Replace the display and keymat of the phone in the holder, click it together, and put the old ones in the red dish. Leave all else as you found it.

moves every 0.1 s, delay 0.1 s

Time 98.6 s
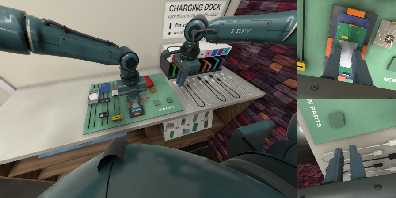C548 R538579343500600500472500596012e605517307 L484594329500600501596499528020e429508289 E485547

L500493499e501495498
L498486498500501500532e499490495
L491487491500500500500
L483494483
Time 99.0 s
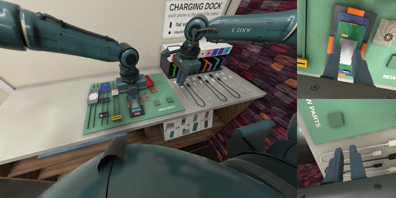C548 R538579342500600500472500596012e605517306 L484592328500600500596500528021e429506287 E485547

L475499475
L471500471
R500500500 L472500471e473488481
L476500474e478489482
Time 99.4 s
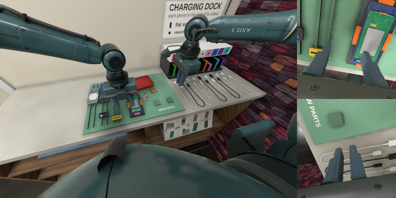C548 R538578342500600500472500596012e605517306 L474590317500600500596500528052e418502281 E485547

L483503482
L490506490
hold
L499502499
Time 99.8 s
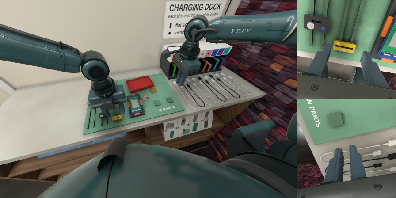C548 R538579342500600500472500596012e605517306 L466591309500600500596500528052e411499275 E485547

hold
L500500500
L500501500
L500508500
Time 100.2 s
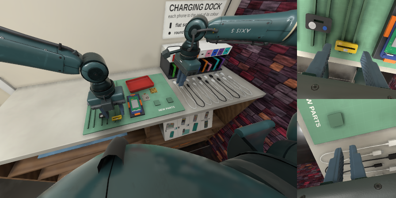C548 R538579342500600500472500596012e605517306 L466592309500600500596500528052e411500275 E485547

L500515499
L500514499
L500511500
L500506500
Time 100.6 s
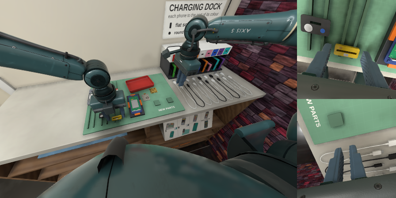C548 R538579342500600500472500596012e605517306 L466597308500600500596500528052e411502277 E485547

hold
hold
L500500500500500500460
L500500500500500500460
L500500500500500500460
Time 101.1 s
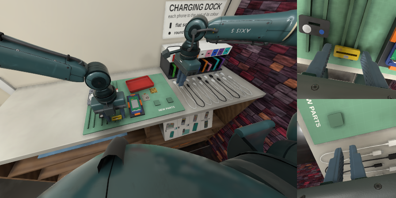C548 R538579342500600500472500596012e605517306 L466598308500600500596500528052e412502278 E485547

L500500500500500500460
L500500500500500500490
L500500500500500500490
L500500500500500500490
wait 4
L501488501
L504478502
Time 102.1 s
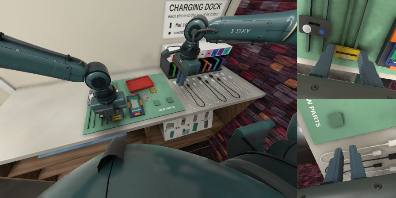C548 R538579342500600500472500596012e605517306 L466598308500600500596500528041e412502278 E485547

L516480506e512491500
L528487511e524495509
L533494513e528501514
L532498512e526504514
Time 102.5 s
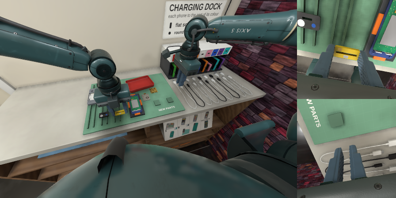C548 R538579342500600500472500596012e605517306 L473590311500600500596500528041e417499278 E485547

L525499509e520504511
L516499506e513503507
L508500504e506502503
Le503501501
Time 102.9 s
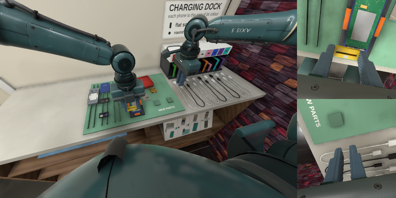C548 R538579342500600500472500596012e605517306 L483589316500600500596500528041e426501283 E485547

L501500500
hold
L500500500
hold
L500501501
L505506502
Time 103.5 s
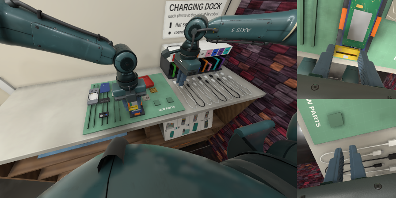C548 R538579342500600500472500596012e605517306 L484589316500600500596500528041e426501283 E485547

L510512503
L508514502
L503511500
L500506500
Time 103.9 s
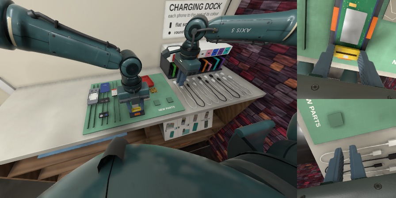C548 R538579342500600500472500596012e605517306 L487594317500600500596500528041e429503286 E485547

hold
hold
L499506500
L499510499
L498513499
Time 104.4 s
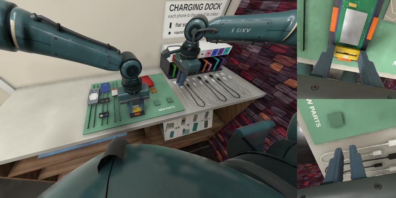C548 R538578342500600500472500596012e605517306 L487594317500600501596500528041e429504286 E485547

L498516498
L498516498
L498515498
L499510499
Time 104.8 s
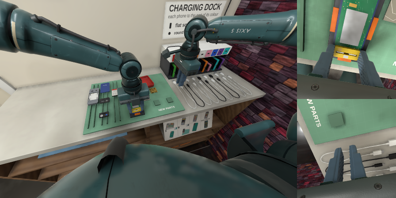C548 R538579343500600500472500596012e605517307 L487595318500600501596500528041e429504287 E485547

L499506499
L500503499e502499500
L500501499
hold
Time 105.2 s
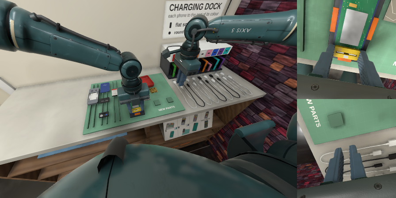C548 R538579342500600500472500596012e605517306 L487594317500600501596500528041e430504286 E485547

hold
L500501500
L500500500499500500511
hold
hold
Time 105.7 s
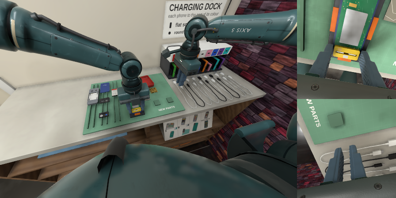C548 R538578342500600500472500596012e605517306 L487594317500600500596500528050e430504286 E485547

hold
L500499500
L500491500
L497484500
L483488498
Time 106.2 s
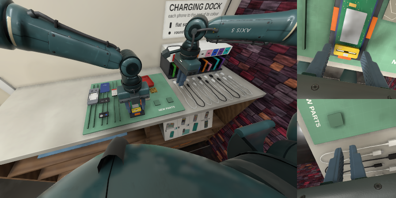C548 R538579342500600500472500596012e605517306 L487592317500600500596500528052e429503286 E485547

L466496496e472494487
L453499494e463495482
L447500494e458497478
L446500494e458500476
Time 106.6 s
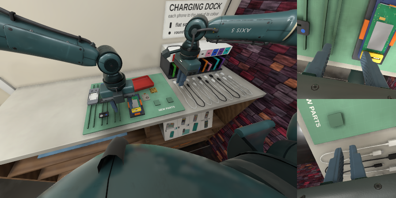C548 R538579342500600500472500596012e605517306 L471590315500600500596500528052e418501280 E485547

L449501494e462502476
L462503495
L477505497e482508490
L490504499e491507497
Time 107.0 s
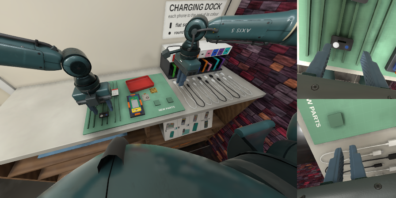C548 R538579342500600500472500596012e605517306 L452591312501600500596500528052e402502270 E485547

Le497503500
hold
hold
L500509501
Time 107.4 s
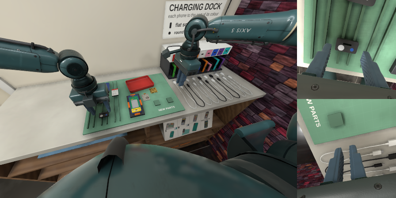C548 R538579342500600500472500596012e605517306 L451591312500600500596500528052e399503269 E485547

L500516501e499511507
L501515501e496514506
L501510500501500500500e496512504
L500505500
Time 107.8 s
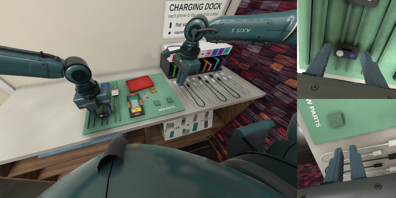C548 R538579342500600500472500596012e605517306 L451596312500600499596500528052e399507271 E485547

hold
hold
L500500500500499500460
L500500500500499500460
L500500500500500500460
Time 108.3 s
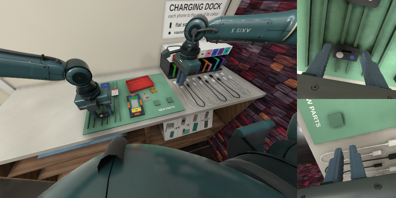C548 R538579342500600500472500596012e605517306 L451598312500600500596500529047e398509272 E485547

L500500500500500500490
L500500500500500500490
L500500500500500500490
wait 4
L502487501
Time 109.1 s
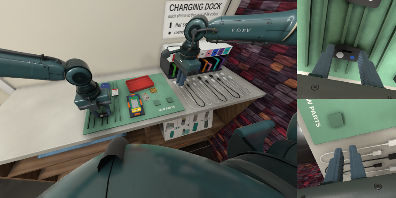C548 R538579342500600500472500596012e605517306 L451598312500600500596500529041e398509272 E485547

L506476504
L518479514
L530490524
L538496529500501500500e536502527
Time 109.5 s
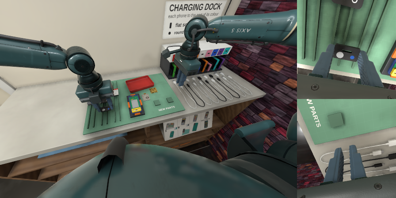C548 R538579342500600500472500596012e605517306 L455590315500600500596500529041e401506273 E485547

L539498529e538504526
L537499528e536507523
L534499526e533509520
L526500519e526507514
